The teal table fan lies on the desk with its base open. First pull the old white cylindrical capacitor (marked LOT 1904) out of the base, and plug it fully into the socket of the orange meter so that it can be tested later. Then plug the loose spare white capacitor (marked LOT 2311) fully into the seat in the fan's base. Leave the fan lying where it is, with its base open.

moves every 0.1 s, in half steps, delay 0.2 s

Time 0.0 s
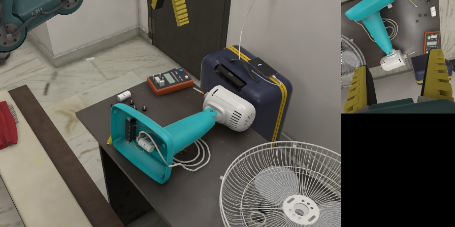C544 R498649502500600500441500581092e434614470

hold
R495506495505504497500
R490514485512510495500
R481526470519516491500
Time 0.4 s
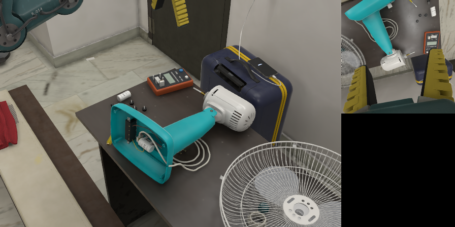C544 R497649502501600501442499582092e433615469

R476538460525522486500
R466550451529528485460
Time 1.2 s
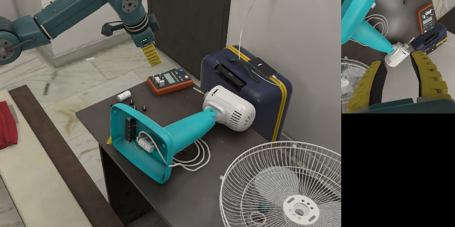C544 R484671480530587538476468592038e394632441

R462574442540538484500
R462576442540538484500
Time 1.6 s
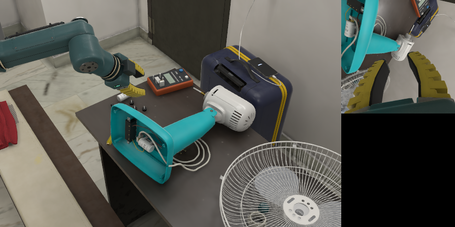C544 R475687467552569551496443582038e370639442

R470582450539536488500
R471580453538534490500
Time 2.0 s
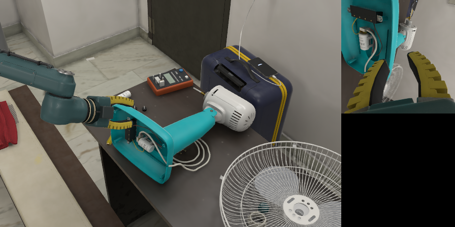C544 R468705456571548551510421561038e371643465

R481590464543530487500
R486596469545530487500
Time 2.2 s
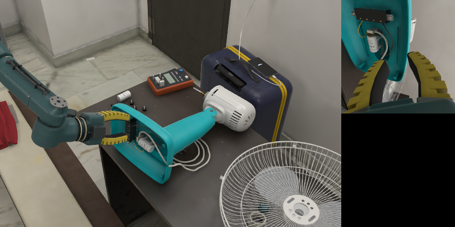C544 R465714452579537550512412546038e382648472

R496590482541528488500
R506580502536522489500
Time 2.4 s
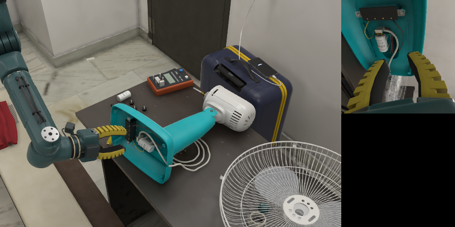C544 R464725449586524545511405529038e393654469

R515556514524514494500
R518528517513508499500
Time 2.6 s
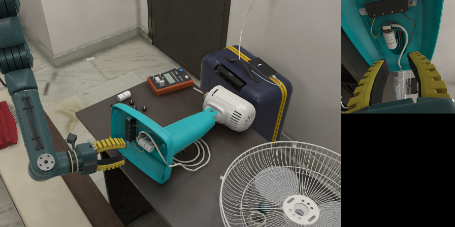C544 R464734449591513540508401514038e399659461

R512514518
hold
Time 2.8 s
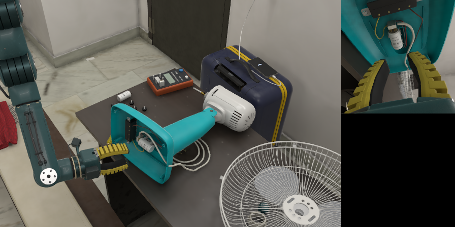C544 R466737451592510538507401508038e401661456

hold
hold
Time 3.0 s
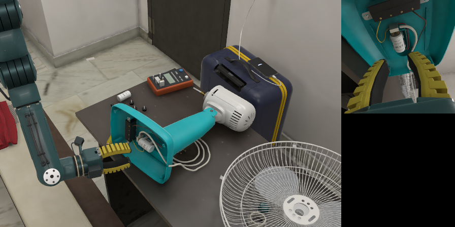C544 R467737452592510538508401508038e400661456

R516498509500500500500
R535498518500502500500
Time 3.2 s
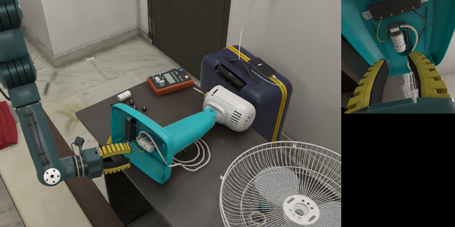C544 R467737452592511538508401508038e400661456

R545498525
R546498527500502500500
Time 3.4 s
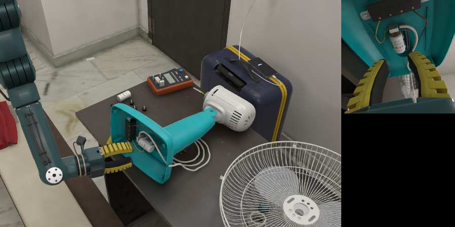C544 R471737453592510537508401508038e399661455

R537500525500502500500
R525502521
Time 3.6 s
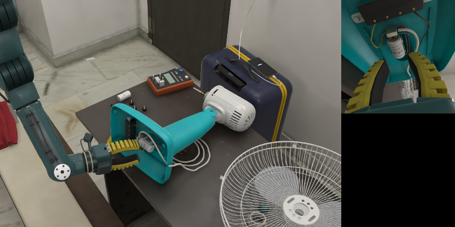C544 R476737456593510537508401508038e398661453

R516504517
R513502514
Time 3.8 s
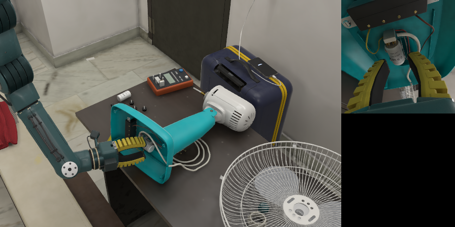C544 R479737459593510536508401508038e398661452

hold
hold
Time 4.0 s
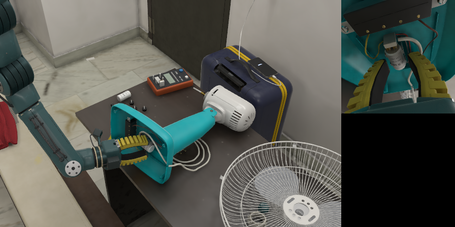C544 R480737460593510536508401508038e399661451

hold
hold
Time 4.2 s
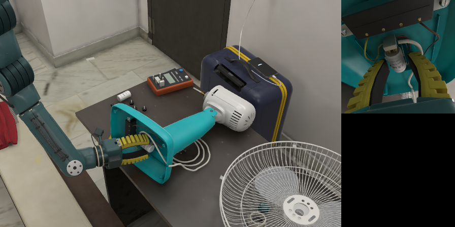C544 R480738461593511536508401508038e398661451

R500500500500500500462
hold
hold
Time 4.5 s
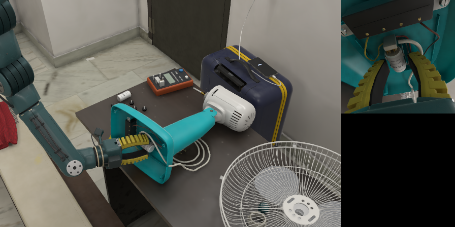C544 R480737461593510536508401508038e398661451

hold
R502500501
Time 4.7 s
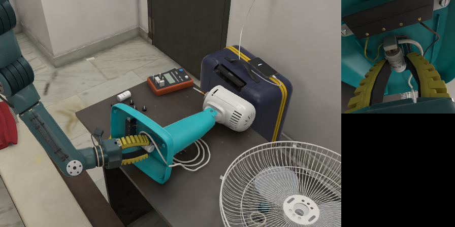C544 R480738460593511536508401508024e398661451

hold
hold
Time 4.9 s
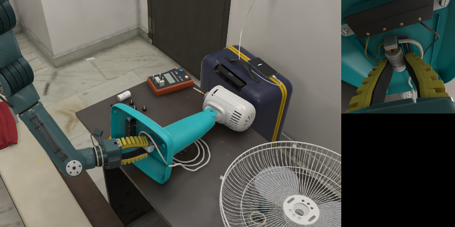C544 R480738460593511536508401508020e398661451

hold
R501500498
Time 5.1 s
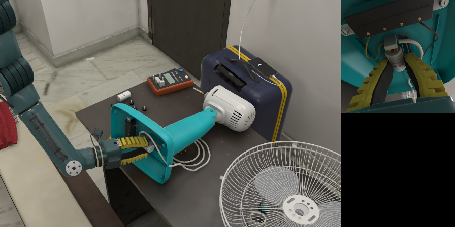C544 R480738460593510536508401508020e398661451

R498498493
R492498490
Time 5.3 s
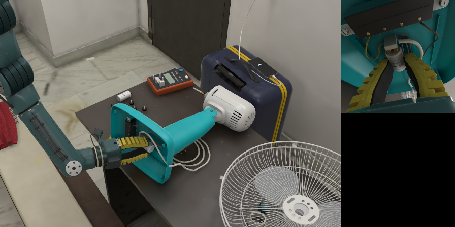C544 R480738460593510536508401508020e398661451

R489498487
R492498492
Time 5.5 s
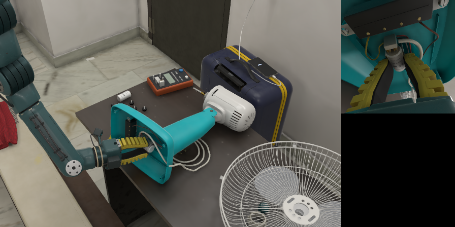C544 R479737459593511536508401508020e398661452

R496498493
R497500497
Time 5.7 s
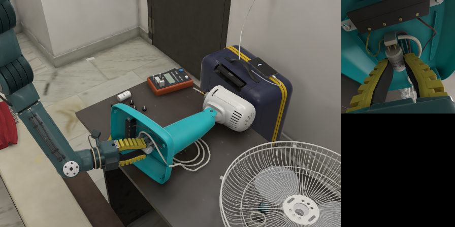C544 R478737458593511536508401508020e398661452

hold
R500500500
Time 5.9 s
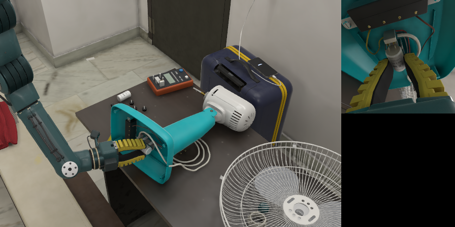C544 R478737458593510536508401508020e398661452

hold
R499500498
R487498488
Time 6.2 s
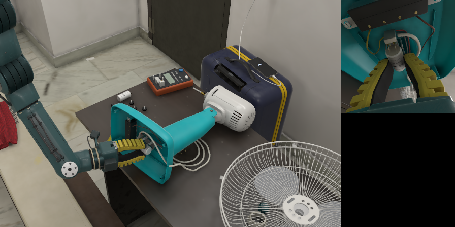C544 R478737458593510536508401508020e398661452

R476494475
R461488460497496497500
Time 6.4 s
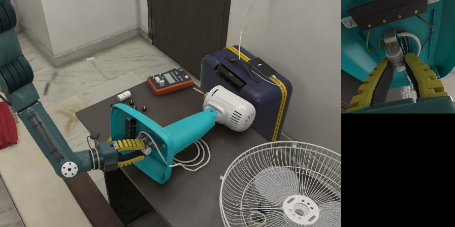C544 R477737457593511536508401508020e398661453

R451480453491488494500
R445454466483474487500
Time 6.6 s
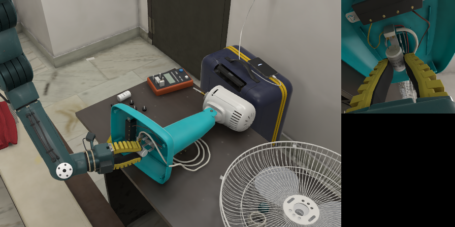C544 R473736453592510537507401509020e398660455

R447426488476462481500
R457412515473456478500
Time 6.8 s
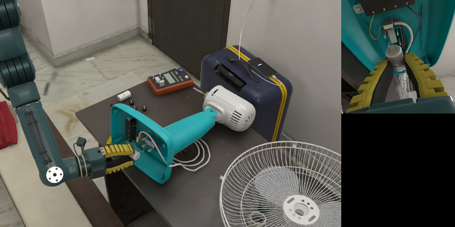C544 R467731448589509544502401516020e400660458

R468408535471454476500
R480408551472454474500
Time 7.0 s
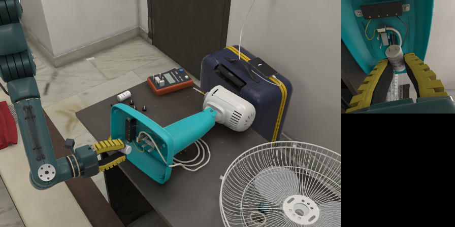C544 R462722449582508557492404525020e399658462

R488414559472454474500
R494422567471456476500
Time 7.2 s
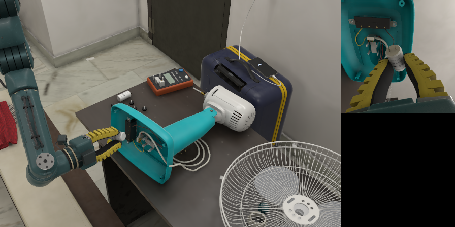C544 R459712454572509569479408534020e395655466

R501428573471456476500
R508436579471456476500
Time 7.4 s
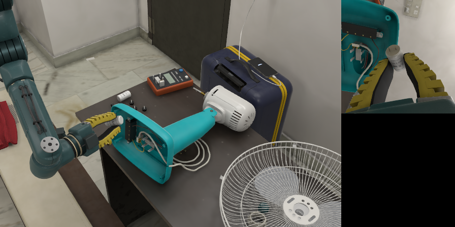C544 R458704461561511579465415539020e390653468

R515444581471456478500
R520454586471456478500
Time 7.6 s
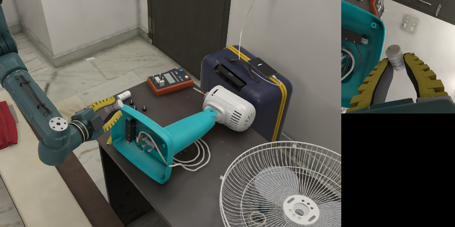C544 R459697469548516586452423541020e383651466

R523460589469458477500
R529468591469458475500
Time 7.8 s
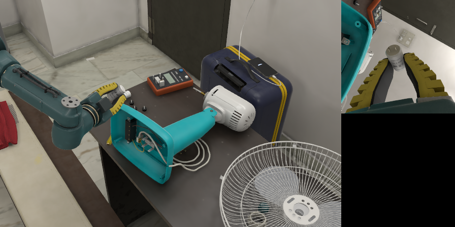C544 R461692479535522591439432540020e378650459

R533474592469458475500
R539480593469458477500
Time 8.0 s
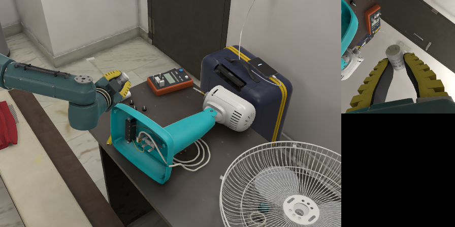C544 R464689488523530593427442537020e379650450

R538486595469458477500
R542492596469458475500
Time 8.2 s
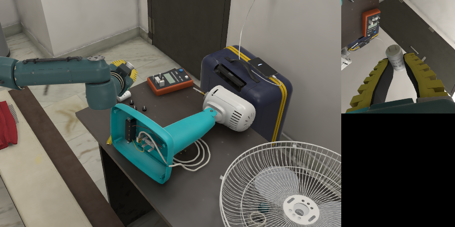C544 R468687498511539591417453531020e386652444

R545498595469458475500
R548506596469458477500
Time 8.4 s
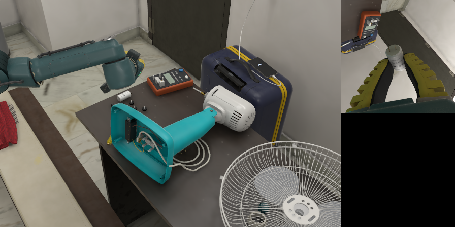C544 R472686508501549587409463521020e397654444

R549510594469458477500
R550514590469458475500
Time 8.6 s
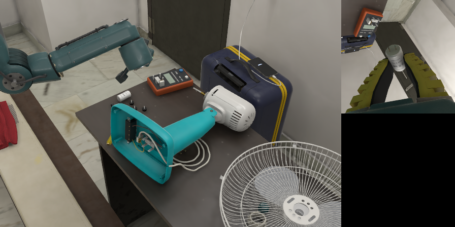C544 R477687519492558581404473510020e409654448

R549518586469458475500
R548522582469460475500
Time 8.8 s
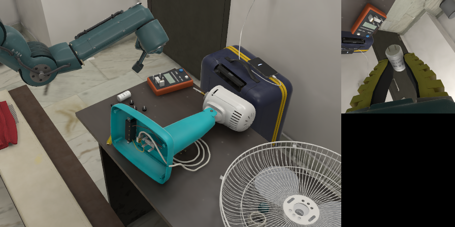C544 R482689528485568572402482497019e421652456

R545524577469460475500
R538522560471462476500
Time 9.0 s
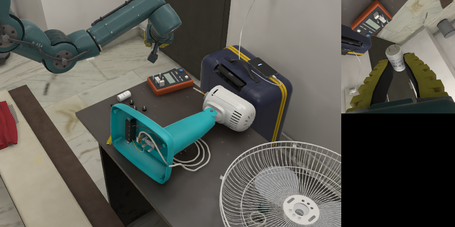C544 R488691537481577561402490483019e432648466

R528514543477468479500
R515510523481476485500
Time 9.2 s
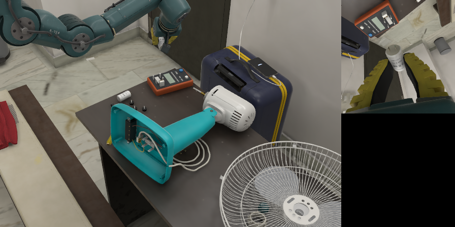C544 R492694544480584550405496469019e439642476

R507504512489484489500
R501502504493490494500
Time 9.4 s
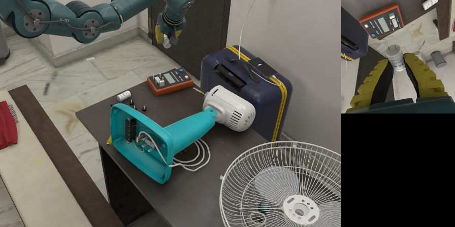C544 R494695547480589542408498460020e442638481

hold
hold
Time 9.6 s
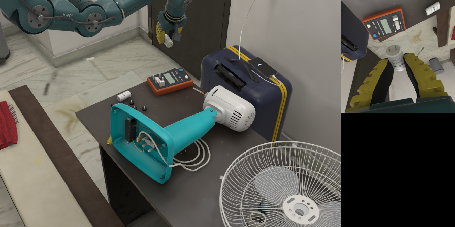C544 R494695548481590539410500457020e443637483

hold
B500504500
B500516500
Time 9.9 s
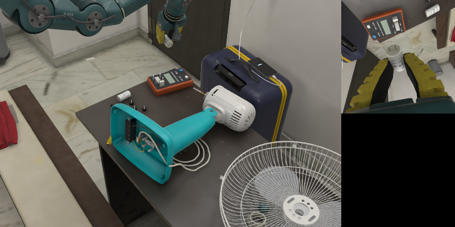C544 R494695548481590539410500456020e443637483

B499529500
B499533501
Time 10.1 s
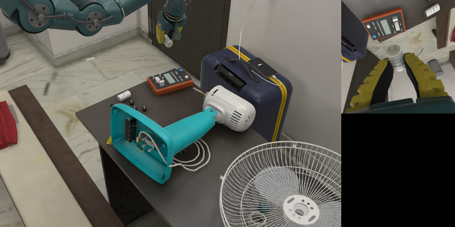C544 R493695549481590539410500456020e441637485

B500525501
hold
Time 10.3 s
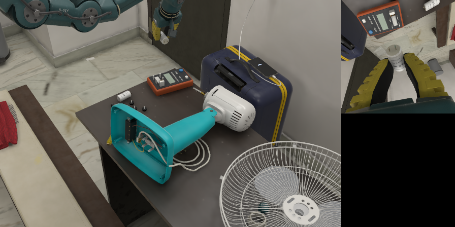C544 R488695556481590539410499456020e437637491

hold
hold
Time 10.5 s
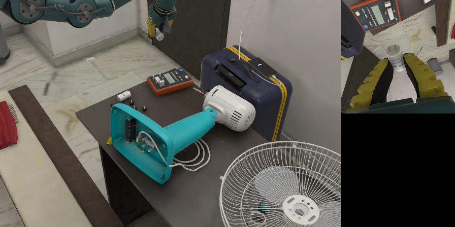C544 R486695559481590539410500456020e435637494

hold
hold
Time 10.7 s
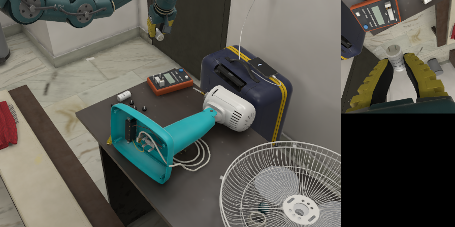C544 R486695558481590539410500456020e435637493

hold
hold
R500502500
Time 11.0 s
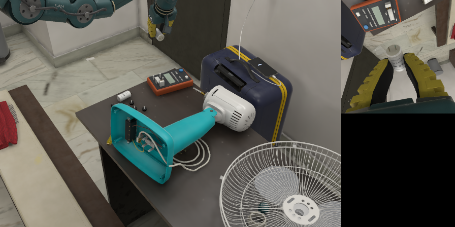C544 R486695558481590539410500456020e435637493

R500510500e500510500
R500522500e500524500
R500534500e500536500
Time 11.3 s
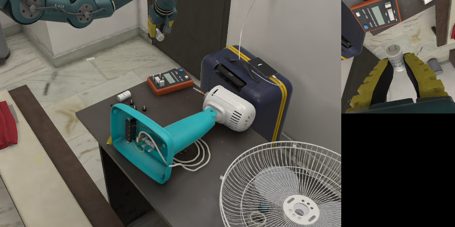C544 R486696558481590539410500456020e435638493

R500544500e500542500
R500554500e500544500
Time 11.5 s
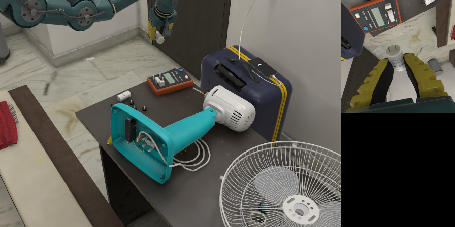C544 R486700558481590539410500456020e435642493

R500550500e500544500
R500544500e500544500
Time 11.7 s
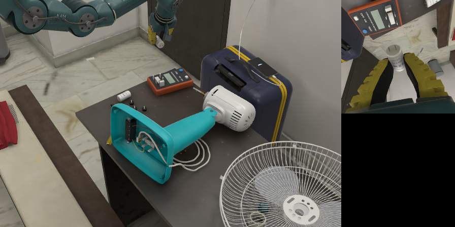C544 R486706558481590539410500456020e435646493

R500542500e500542500
R500542500e500540500
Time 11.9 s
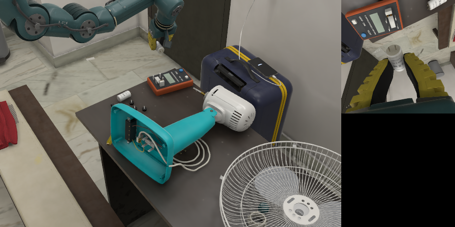C544 R486711558481590539410500456020e435651493

R500540500e500540500
R500540500e500540500
